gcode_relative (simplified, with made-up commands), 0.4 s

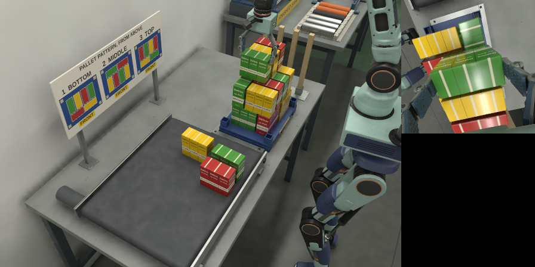R 483 -57 278, 0 0 -100, 99 -13 0, 114. Base. Camera 174 1191 1065, 29 -66 -69, -91 -41 0

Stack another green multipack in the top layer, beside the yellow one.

G91 G1 X-0.2 Y-1.1 Z-7.9 A-0.4 B0.2 C0.2 S123.7
